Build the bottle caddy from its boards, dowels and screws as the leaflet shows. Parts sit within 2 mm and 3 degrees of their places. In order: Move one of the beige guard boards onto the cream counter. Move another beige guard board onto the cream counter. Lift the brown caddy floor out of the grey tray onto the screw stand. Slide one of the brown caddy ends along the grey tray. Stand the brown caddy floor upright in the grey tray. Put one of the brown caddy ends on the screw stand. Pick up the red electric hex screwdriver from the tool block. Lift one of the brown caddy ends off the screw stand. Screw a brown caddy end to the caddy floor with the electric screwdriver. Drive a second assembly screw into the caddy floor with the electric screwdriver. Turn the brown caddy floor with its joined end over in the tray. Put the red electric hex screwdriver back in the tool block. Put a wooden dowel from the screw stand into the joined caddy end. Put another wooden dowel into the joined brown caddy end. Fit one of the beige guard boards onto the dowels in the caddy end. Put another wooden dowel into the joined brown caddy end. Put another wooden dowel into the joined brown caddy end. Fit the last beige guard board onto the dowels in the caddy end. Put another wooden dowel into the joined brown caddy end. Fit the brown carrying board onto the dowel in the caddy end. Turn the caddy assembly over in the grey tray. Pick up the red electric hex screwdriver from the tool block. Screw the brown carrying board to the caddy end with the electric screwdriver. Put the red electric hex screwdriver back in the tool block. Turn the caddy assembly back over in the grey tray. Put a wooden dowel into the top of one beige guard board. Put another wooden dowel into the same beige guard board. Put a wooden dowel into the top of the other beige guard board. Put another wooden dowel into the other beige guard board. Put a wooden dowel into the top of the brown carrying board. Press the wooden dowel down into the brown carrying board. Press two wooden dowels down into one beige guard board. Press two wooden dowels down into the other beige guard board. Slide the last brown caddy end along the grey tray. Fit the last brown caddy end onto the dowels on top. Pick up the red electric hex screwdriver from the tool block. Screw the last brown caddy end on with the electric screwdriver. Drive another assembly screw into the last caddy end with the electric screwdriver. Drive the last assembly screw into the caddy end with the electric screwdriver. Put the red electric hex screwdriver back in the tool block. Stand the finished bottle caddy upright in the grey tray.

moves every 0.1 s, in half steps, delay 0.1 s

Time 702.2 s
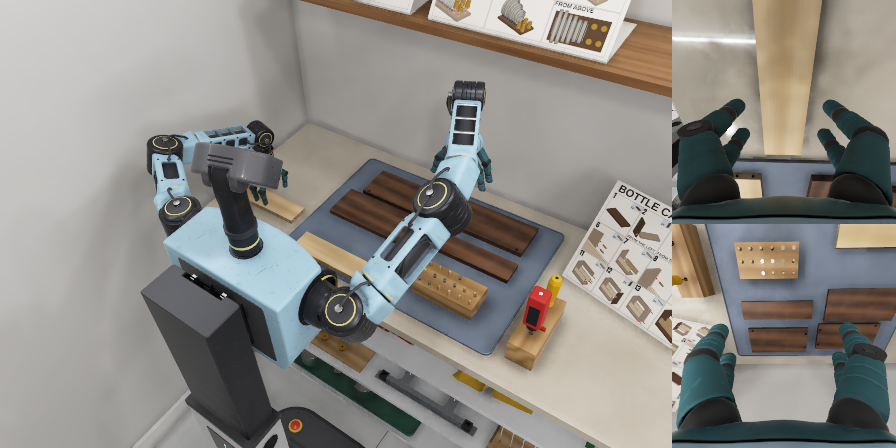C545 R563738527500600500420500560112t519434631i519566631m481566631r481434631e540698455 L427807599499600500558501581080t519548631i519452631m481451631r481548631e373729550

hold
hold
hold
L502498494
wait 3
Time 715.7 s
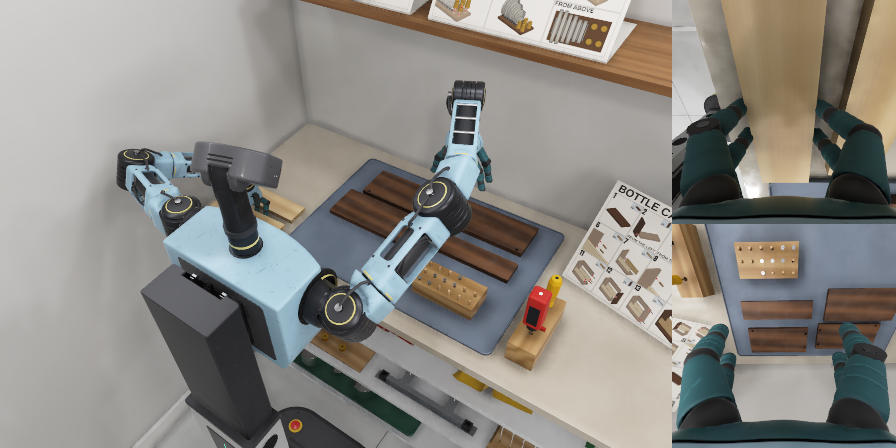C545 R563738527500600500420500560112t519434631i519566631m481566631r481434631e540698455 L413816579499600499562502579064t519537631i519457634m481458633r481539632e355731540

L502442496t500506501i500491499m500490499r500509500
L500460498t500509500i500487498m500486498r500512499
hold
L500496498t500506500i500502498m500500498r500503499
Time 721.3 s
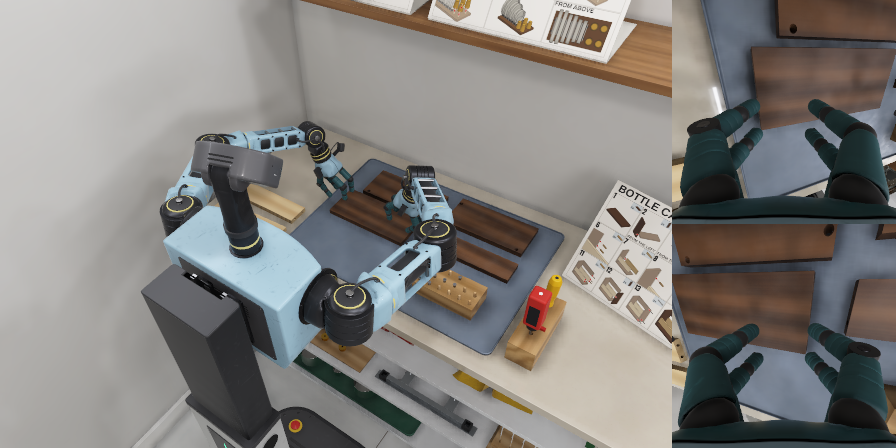C545 R529803556482594528578531446050t519467631i519533631m481533631r481467631e539735465 L483803590531594490573469439049t519533631i519467631m481467631r481533631e403734555

R500540496 L498540500
R500554496 L498556500
R500554496 L498556500
R500546498502500498500 L498546498
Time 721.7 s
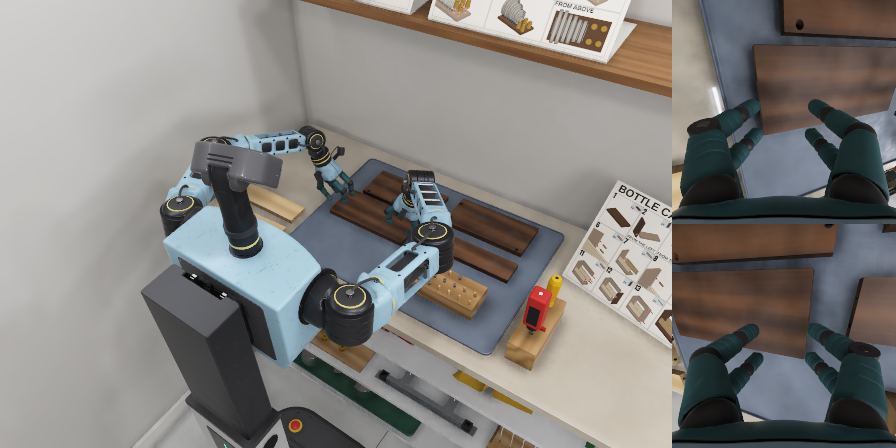C545 R529809556482594528578531446050t519467631i519533631m481533631r481467631e538738465 L483809591531594490573469439049t519533631i519467631m481467631r481533631e404736554

R498534496 L498534496
R498520498 L502520494
R494508500 L506508492
R492500502 L508502490
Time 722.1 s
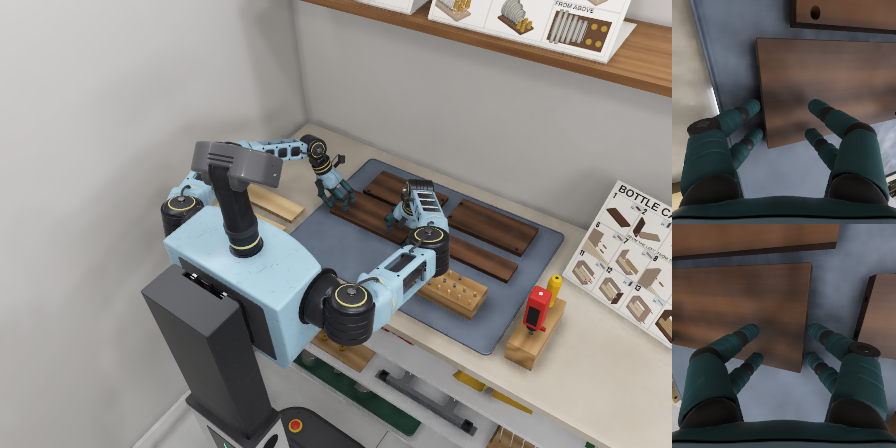C545 R529816556483594528578531446050t519467631i519533631m481533631r481467631e536742466 L483816591531594490573469439049t519533631i519467631m481467631r481533631e406740554

R490500504 L510502490
R492500504 L510502490
R492500504 L510502490500500498500m500503500
Lm500505500
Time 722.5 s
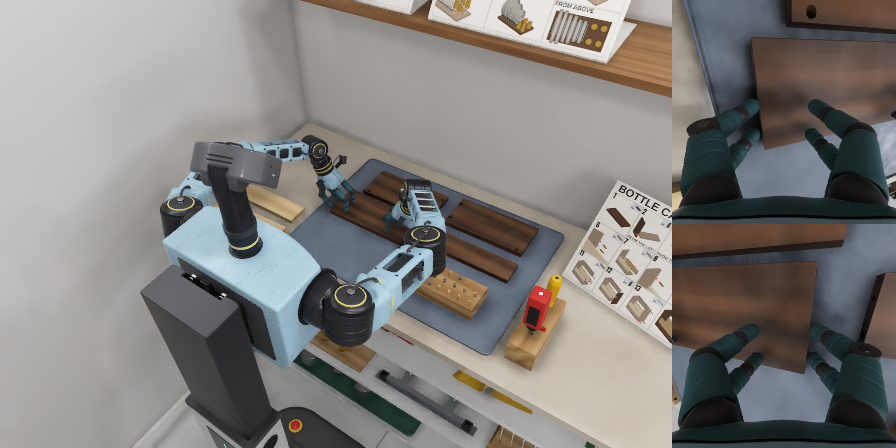C545 R528816556483595528578530446051t519467631i519534631m481535631r481467631e534742467 L484815590531595491574470439050t519533631i519466631m481464631r481533631e407740553

R494502502 L506502492
Ri500497500m500496500 Li500504500m500506500
Ri500496500
Ri500495500m500494501 Li500505500m500507500
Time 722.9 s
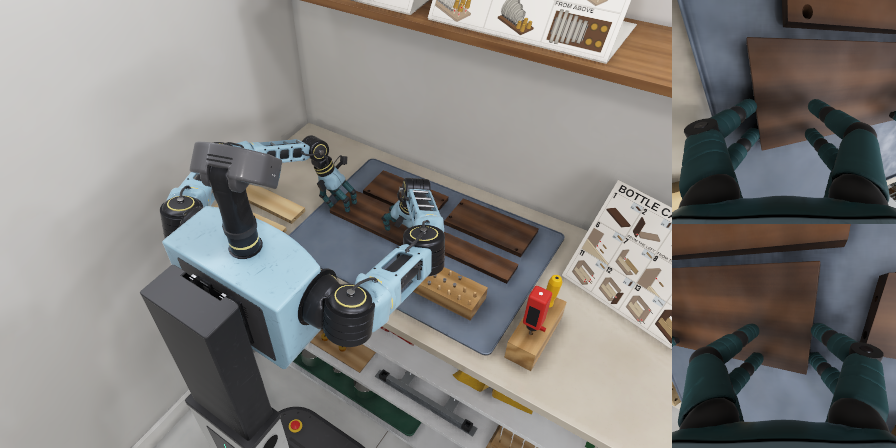C545 R528815557483595528578530445053t519467631i519536631m481536631r481467631e534742468 L484815589531595491574470439053t519533631i519464631m481464631r481533631e407740553

Li500506500m500508500
R494502502i500494500m500493501
R492502502i500494500 L508502492i500507500m500509500
R490502504i500493500m500492500 L510502490i500507500m500509500
R490502506 Li500508500m500510500
R490502506i500491499m500490499 L510502488i500509500
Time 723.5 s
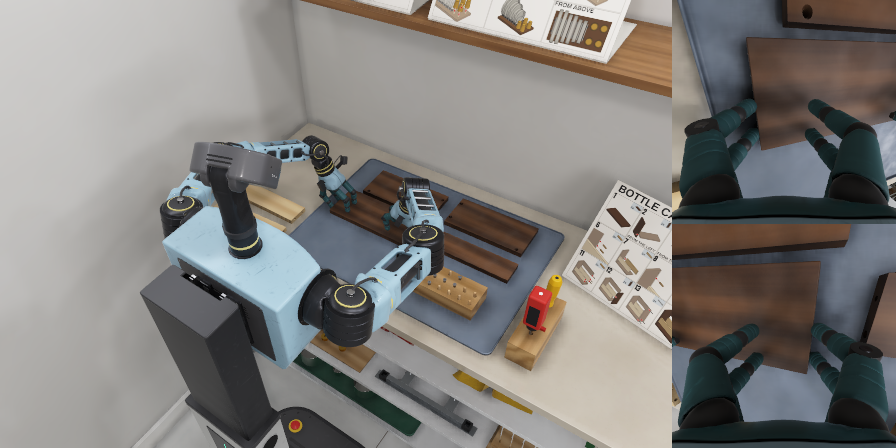C545 R528815557484595527579529445053t519467631i519536631m481537632r481467631e533742468 L485815589531595492574471439053t519533631i519464631m481464631r481533631e407740553

Rm500489499 L510504490i500510500m500512499
R490498504i500489499m500488499 L510500490i500511500m500513499
R490490504m500487499 L510492490i500512499m500514499
R490478504i500487499m500486499 L508478490i500513499m500515499
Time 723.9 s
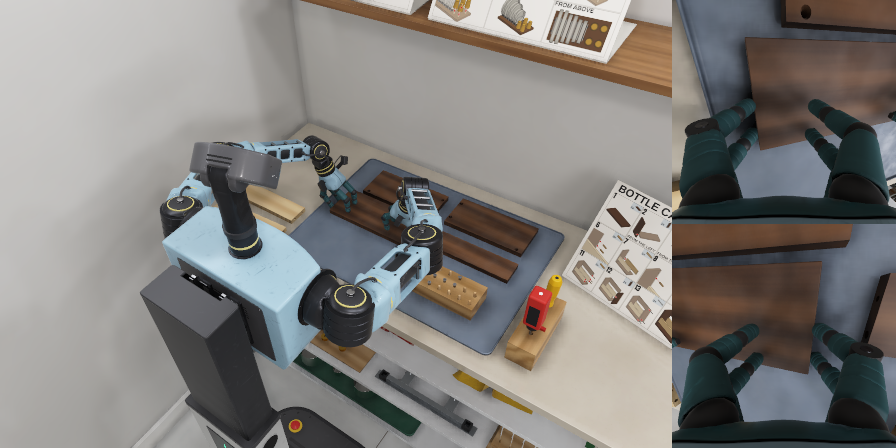C545 R527815557484595527578529445054t519467631i519537631m481537632r481467631e533742468 L485815589531595492574471439054t519533631i519463632m481463632r481533631e407740553

R492464502 L508464490i500514499
R490450500i500485498m500484498 L506450490i500515498m500517498
R488440498i500485498m500483498 L506442488i500516498
R492438498i500491498m500481497e508468500 L504440490m500519497
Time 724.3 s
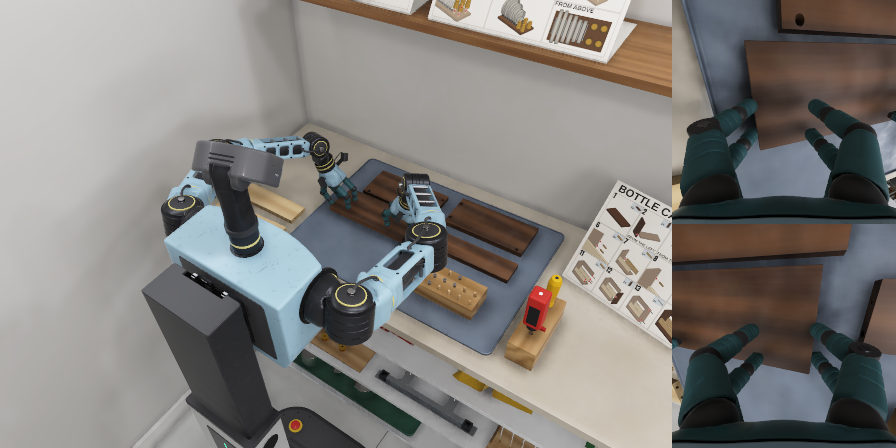C545 R527811558484595528578529445050t519467631i519532631m481539632r481467631e535739467 L485811589531595491574470439049t519533631i519468631m481462632r481533631e405737554

R492442498i500497499m500480497e504470502 L506444490i500506499m500520497e500472506
R494450500i500506501m500479496e502472504 L506450492i500494501m500521496
R494460500i500508501m500478496e500484504 L506458492i500491501m500522496
R494470500i500507501m500476496 L504470492i500491501
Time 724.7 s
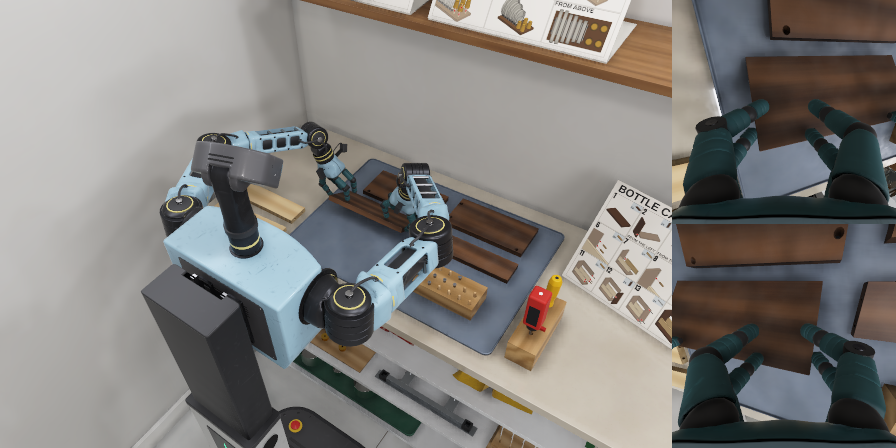C545 R527802558484595528579530446043t519467631i519526630m481539632r481467631e537734467 L485802589531595491573470439041t519533631i519476630m481462632r481533631e404733555

Rm500476495 Lm500523495
Rm500475495 Lm500524495
Rm500474495
Rm500474495 Lm500525495
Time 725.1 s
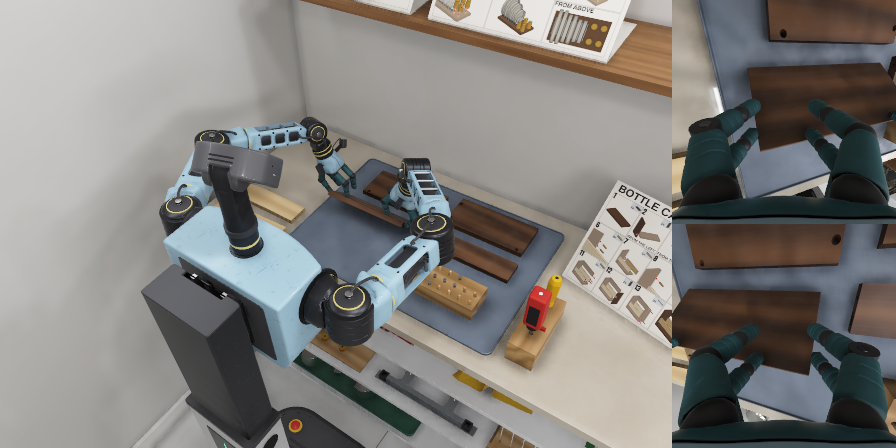C545 R527799557484595528579529446049t519467631i519532631m481538631r481467631e538732466 L485799589531595491573470439049t519533631i519468631m481463631r481533631e403731555

Rm500473494 Lm500525494
Rm500472494 Lm500526494
hold
Rm500471494 Lm500527494r500499500
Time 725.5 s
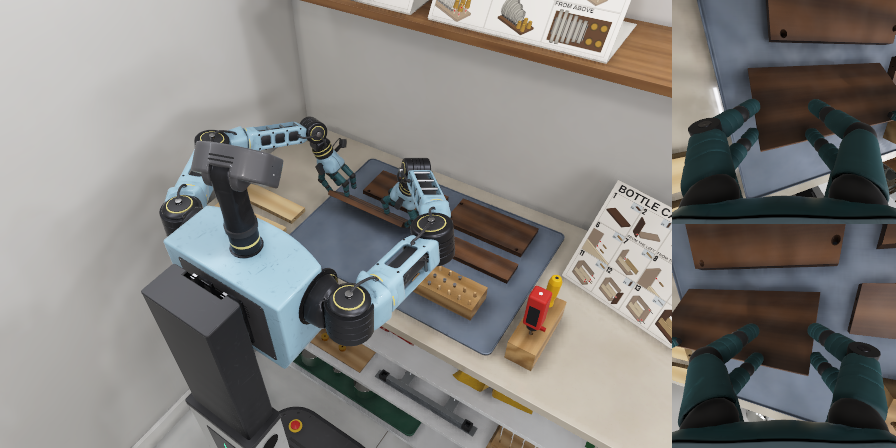C545 R528799557483595528579529446050t519467631i519533631m481537631r481467631e538732466 L485799589531595491573470439049t519533631i519467631m481464631r481534631e403731555

Rm500470493 Lm500527493
Lm500528493
Rm500470493
Rm500469493 Lm500529493
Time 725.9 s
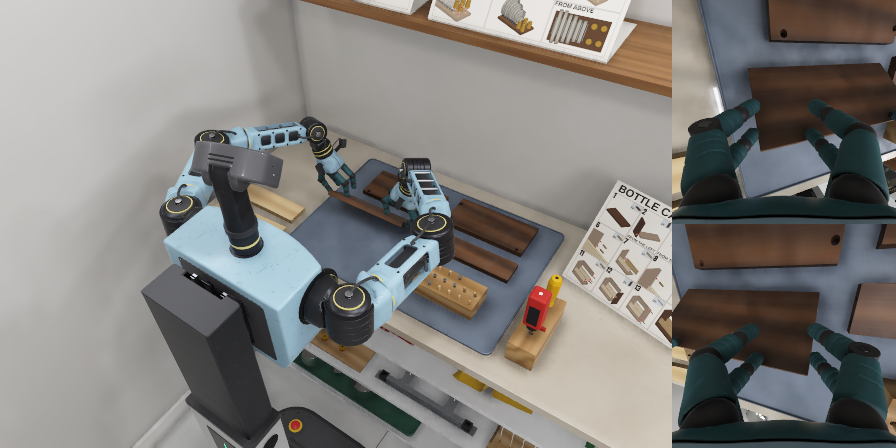C545 R528799557484595527579529446050t519467631i519533631m481536631r481467631e538732466 L485799589531595491573470439049t519533631i519467631m481464631r481534631e403731555

Lm500529492
Rm500468492 Lm500530492
Lr500498500
Rm500468492 Lm500531491r500498499
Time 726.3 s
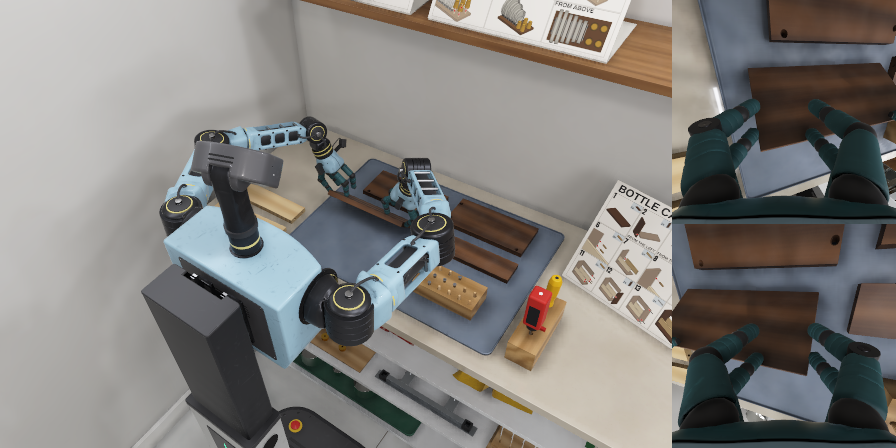C545 R528799557484595527579529446050t519467631i519533631m481535631r481467631e538732466 L485799589531595491573470439049t519533631i519467631m481464631r481534631e403731555

hold
Rm500468491 Lm500532491
R488496500m500468491 L508496486r500497500
R484500496m500467491 L504498482m500532490
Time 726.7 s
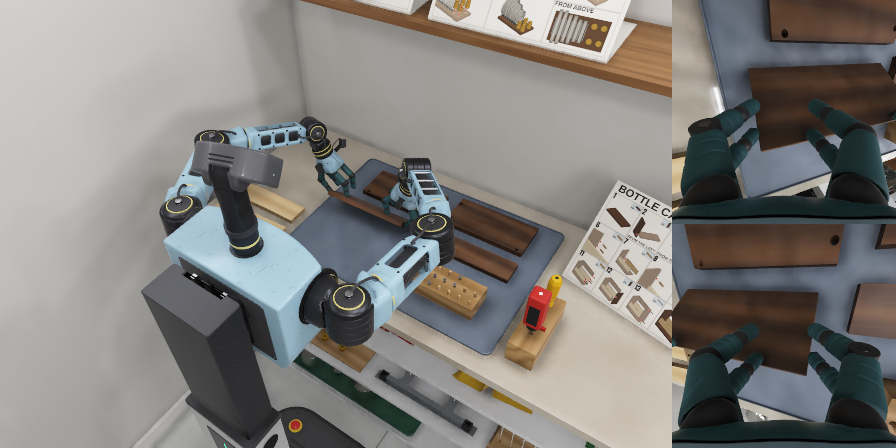C545 R528799557484595527579529446050t519467631i519533631m481535631r481467631e538732466 L485799590531595491574470439049t519533631i519467631m481464631r481534631e403731555

R480504490 L500502478m500533490
R476508486 L498508472
R474510482 L496512470m500534490r500496500
R472514480m500466490 L494514466
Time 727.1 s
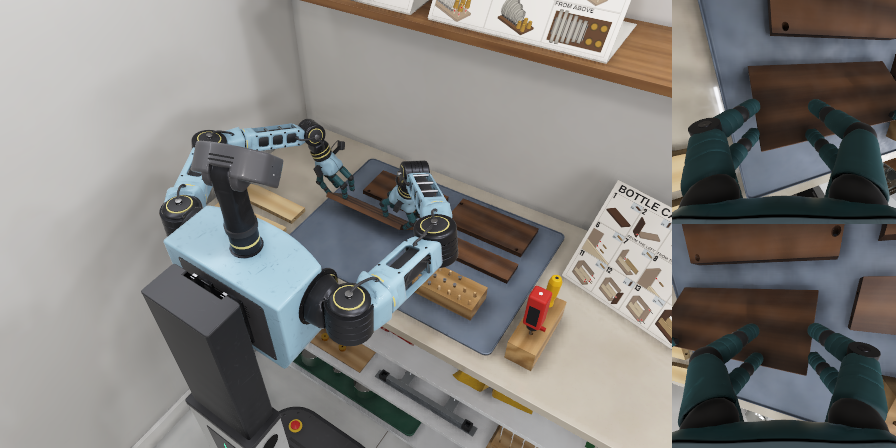C545 R526800555484595527579529446050t519467631i519533631m481535631r481467631e539732465 L483800588531595491573470439049t519533631i519467631m481465631r481533631e401731555

R472516480 L492516466
R472518480 L492518464m500534490r500500501
R470520480m500465490 L492520466m500535489r500502500
R472520480 L494520466
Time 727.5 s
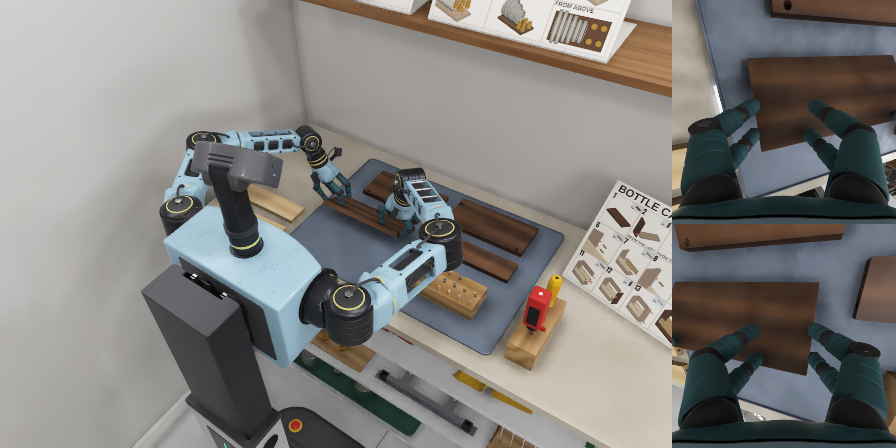C545 R524803552484595527579529446050t519467631i519533631m481535631r481467631e542733462 L480803584531595492573471439049t519533631i519467631m481465631r481531631e397732555

R472522482 L494522468
R472522484m500465489 L496522468m500535489
R472524484 L496524470m500536489
R474524486m500464489 L496524470
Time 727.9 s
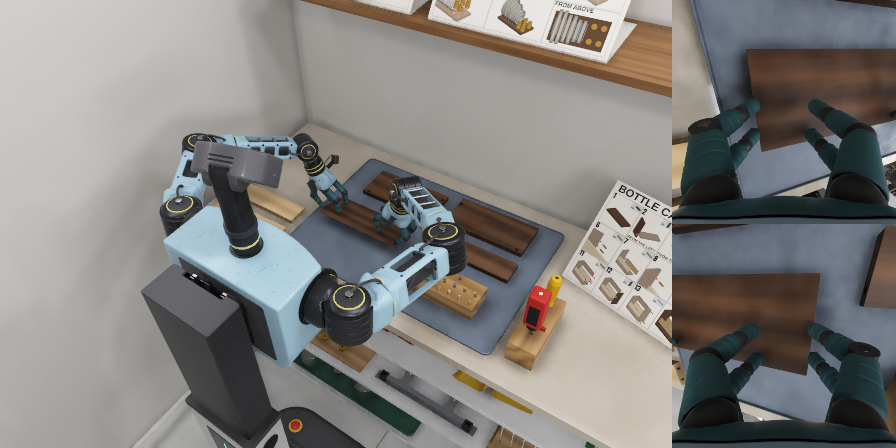C545 R521808548484595527579529446050t519467631i519533631m481535631r481467631e544734460 L478808580531595492573471438049t519533631i519467631m481465631r481533631e394733555

R474524486 L498524470
R476522488 L498522472
R478520490 L500520474m500537489
R480516492m500463488 L502516476
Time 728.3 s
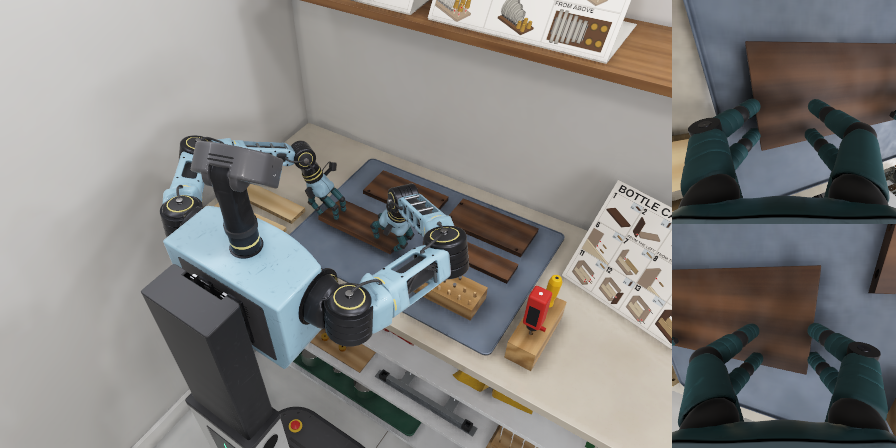C545 R519812545484595527579529446050t519467631i519533631m481535631r481467631e544735459 L476812578531595492573471438049t519533631i519467631m481465631r481533631e392734554

R480512496 L504512480
L506508482m500537488
R486502500t500497500i500505501m500465489r500497500 Lt500503500i500495501m500535490r500503501
R488500498m500466489 L506502488i500494501m500534490r500503500
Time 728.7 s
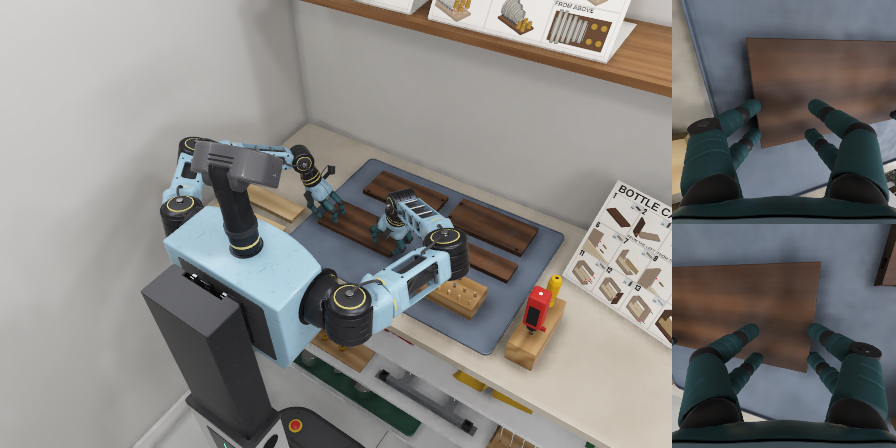C545 R518814544485595528579529446050t519467631i519532630m481535631r481467631e545736459 L475814577531595492573471438048t519533631i519468631m481466631r481533631e391735554

R492498498i500506501 L502500490i500493501
R496496496m500467490 L500500492
R498496496i500501500 L500498494i500499500m500532490
R498496496i500499500m500470491 L500498494i500501500m500530491
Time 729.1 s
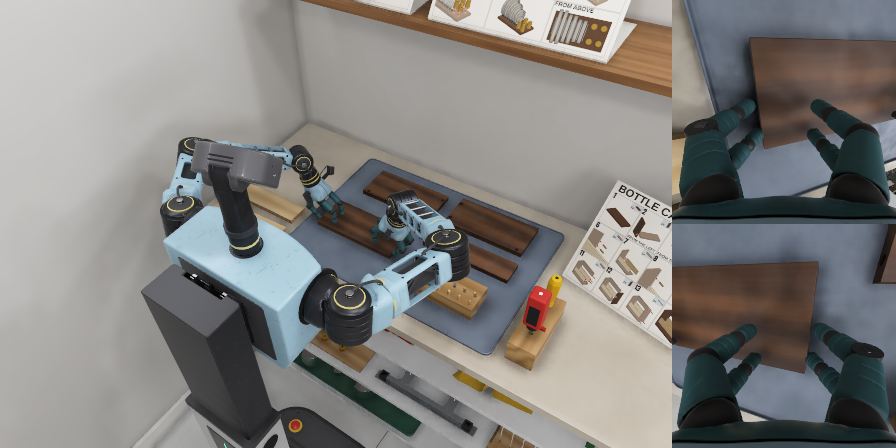C545 R519815543484595527579529446058t519464631i519538631m481531631r481465631e545736458 L474815577531595492573471439057t519535631i519462631m481470631r481536631e390735554

R500494496 L498496496i500502500m500527491
R502492494i500498500m500474492 L496492500m500524492
R506484492m500477493 L494486502m500521493
R506472492m500480494 L494472500m500517495
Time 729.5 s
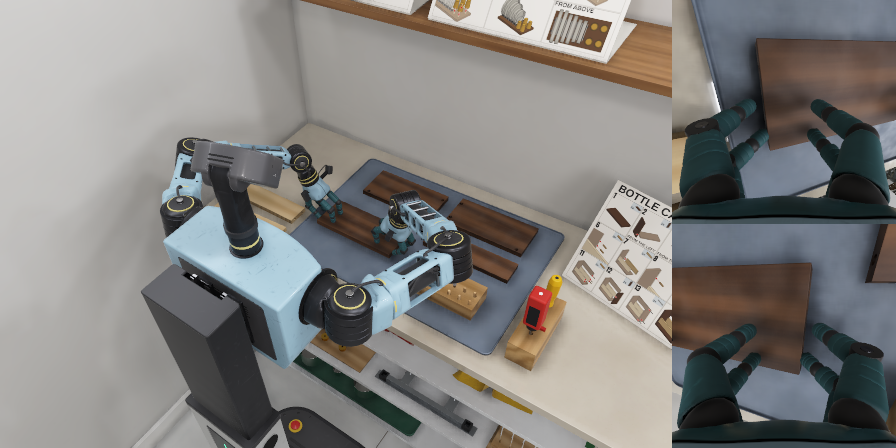C545 R520814542483595528579530446057t519464631i519537631m481525630r481465631e546736457 L473814578531595491573470439056t519536631i519463631m481476629r481536631e389735554

R504460494m500485496 L496460498m500513496
R502452494m500490497 L498452498m500508498
R500456496m500494498 L498456498m500505499
R500470496m500498499 L498470498m500501500
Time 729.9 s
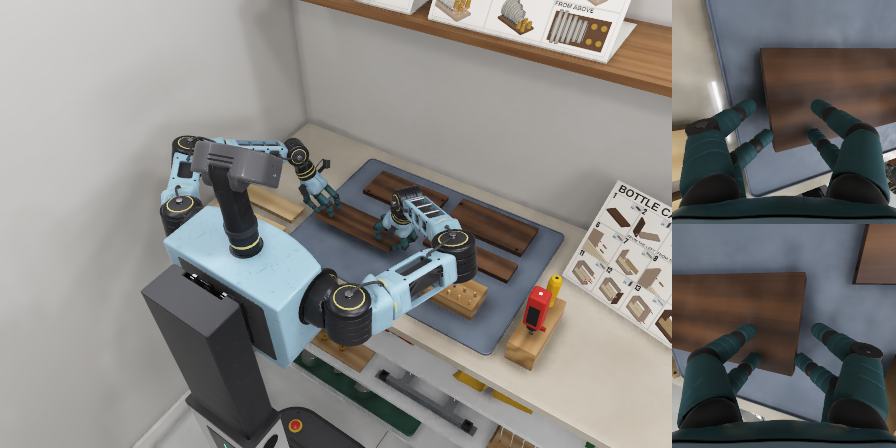C545 R521808541483594528579530446056t519464631i519536631m481518629r481464631e548734455 L472808579532594491573470439056t519536631i519463632m481481628r481536631e387733554

Rm500502500 Lm500498501
Rm500506501 L500494496m500495502
R500496498m500515503 Lm500486502
Rm500516502 Lm500485502
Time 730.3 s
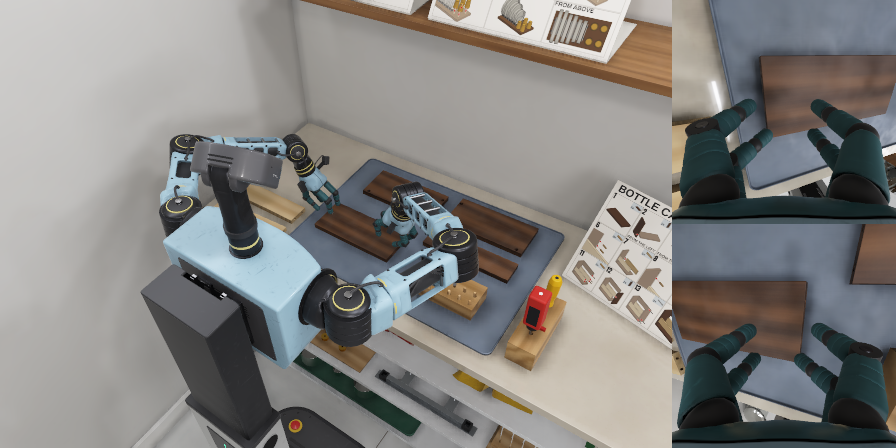C545 R521806541483594528578531446056t519464631i519536631m481521629r481464631e549732454 L471806579532594491573469439056t519536631i519463632m481478630r481536631e386732554

Rm500513502
hold
R496500502496500500500t500491500i500508500m500512500r500491500 L504498496500500502500t500509500i500492500m500488500r500509500
R490502512490500500500t500483500i500517500m500518500r500482500 L516498494498498510500t500518500i500484500m500481500r500517500
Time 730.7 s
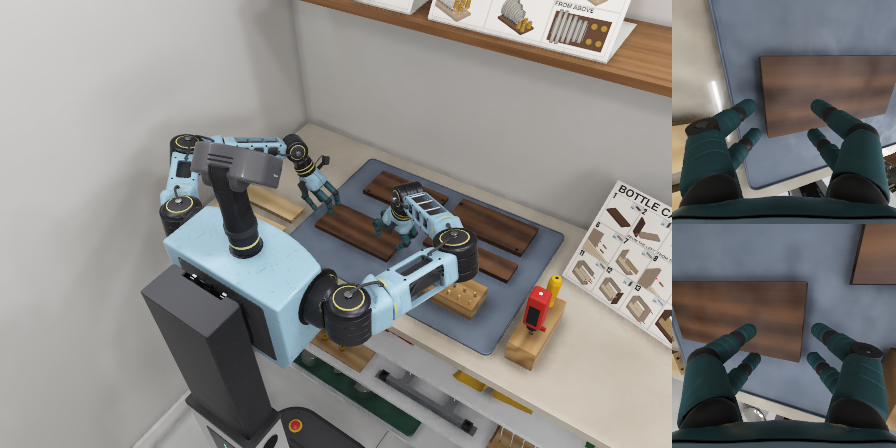C545 R521805541483594528578531446056t519464631i519536631m481535631r481464631e549732454 L472806579532594491573469439056t519536631i519463632m481465631r481536631e386732554

R484502522482500500500r500484500 L528500492496498518500t500516500
R480502528480502500500 L534502490496498520500
R480502526482502500500 L532502490496500520500
R482500520486502498500 L526500490498500516500
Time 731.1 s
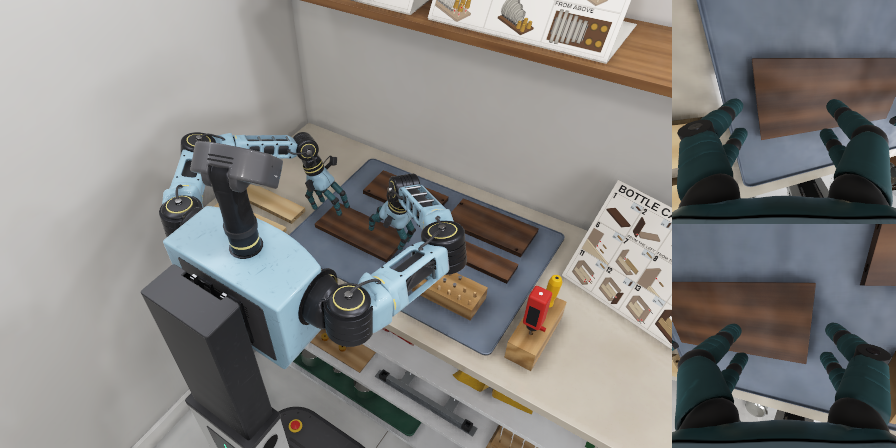C545 R519806545483597519578525443088t519447631i519552631m481551631r481448631e543733461 L476806578523597489576475441088t519553631i519449632m481448631r481552631e393732555

R486498512490500498500 L518498490498500512500
R492498506494500498500m500501500 L510496492
hold
hold
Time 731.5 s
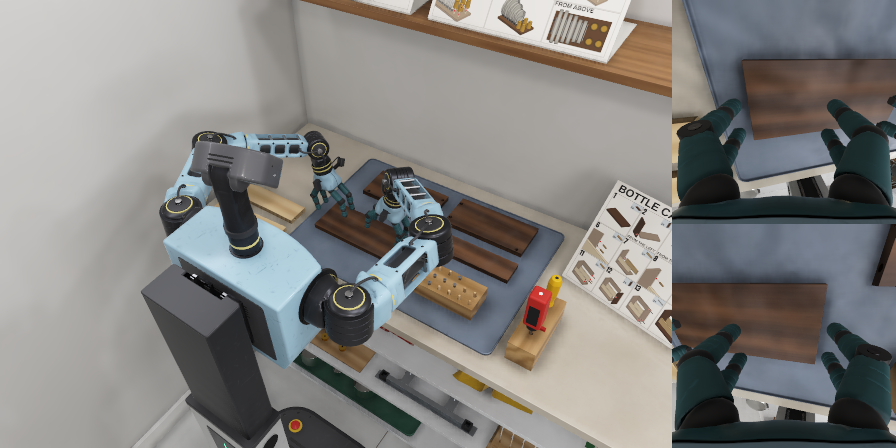C545 R516806548483598513578521441090t519447631i519553631m481553631r481448631e537734467 L479806577517598487578479441089t519553631i519448632m481447631r481553631e401732555

hold
R502516496 L500518498
R504532494 L500534498
R504542494 L500546496
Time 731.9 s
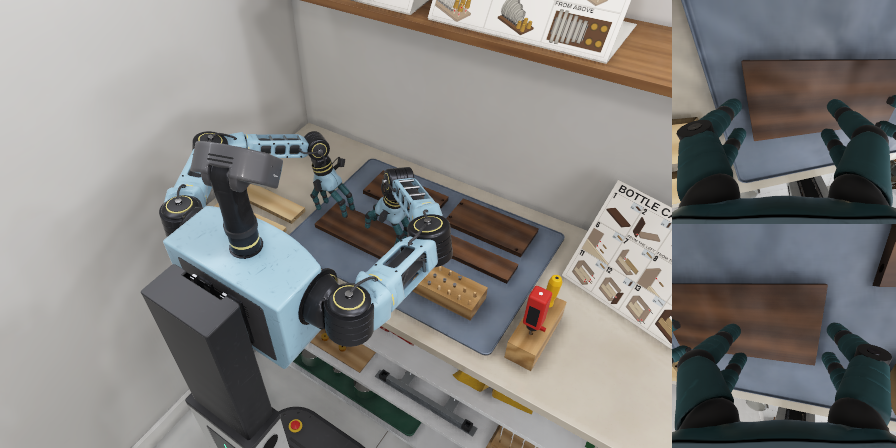C545 R517808548483598512578521441090t519447631i519553631m481553631r481448631e537734467 L479808577517598487578479441089t519553631i519448632m481447631r481553631e401732555

R502542496 L502542496
R500534496 L500536496
R498526496 L500526498
R496516498 L500516496
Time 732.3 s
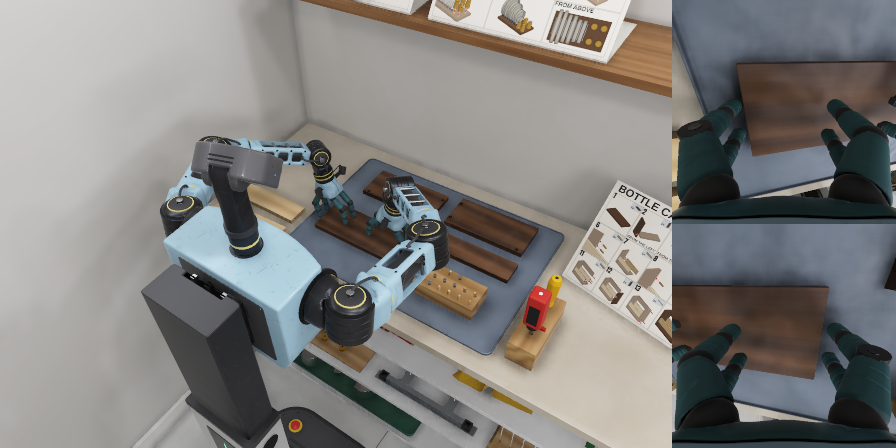C545 R517815548483598512578521441090t519447631i519553631m481553631r481448631e535738468 L479815577516598487578479441089t519553631i519448632m481447631r481553631e403736554

R494506502 L504506494
R494502502 L506502492
R492500504 L508502490
R492500502 L510502490i500501500
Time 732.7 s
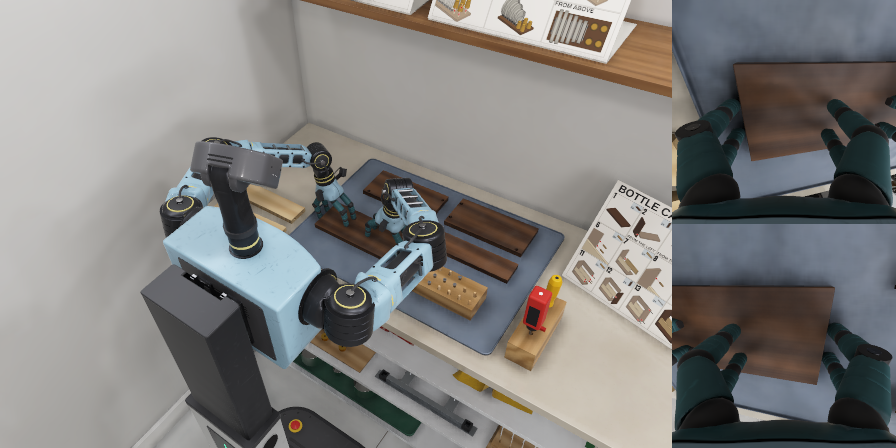C545 R516816548483598513578521441090t519447631i519554631m481553631r481448631e534739468 L479816576516598488578480441091t519553631i519446631m481445631r481553631e404737554

R492500502 L510500490m500503500
Ri500498500
R496498500 L504500494i500504500
Ri500496500m500497500 Li500506501m500505501
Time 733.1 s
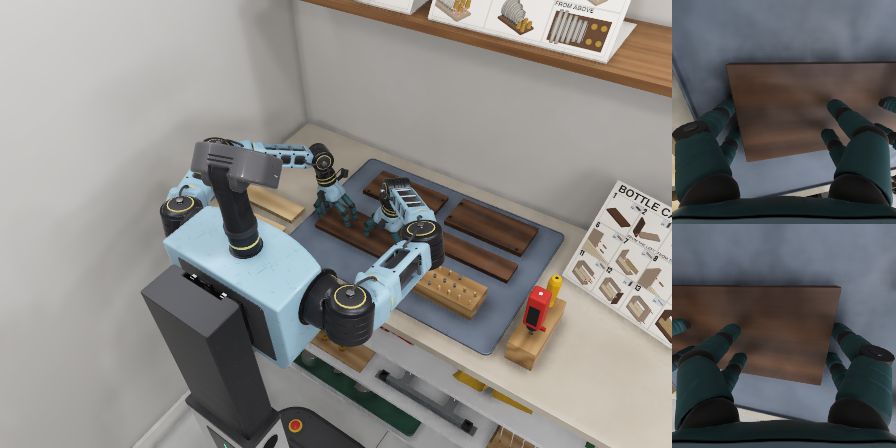C545 R515816549484598512578520441092t519447631i519556631m481556631r481448631e533739469 L480816575516598488578480441093t519553631i519443630m481444630r481553631e405737554

Rm500496500 Lm500506501
Ri500495501m500495501 Li500507501m500507501
Ri500494501m500494501 Li500508501
L504500494i500508502m500508502
R496498500i500493501m500494501 L506500492i500508502m500508502
R494498502m500493501 L508500490i500509502m500509502
R492498504i500492502m500492502 L508500490m500510502
L508500490i500511502m500511502
